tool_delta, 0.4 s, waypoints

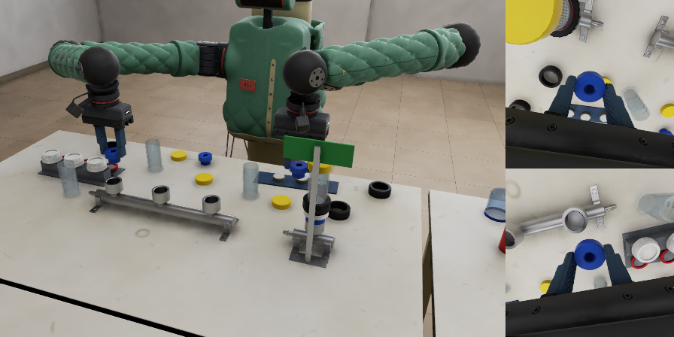R -340 474 969, 0 100 1, -95 0 32, 40. L 106 454 862, 0 100 0, -95 0 33, 40. Base. Camera 612, 0 48 88, 100 -1 0

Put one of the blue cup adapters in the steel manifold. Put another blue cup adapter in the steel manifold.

R541484498500501500489 L549606505500501500490 B500500500
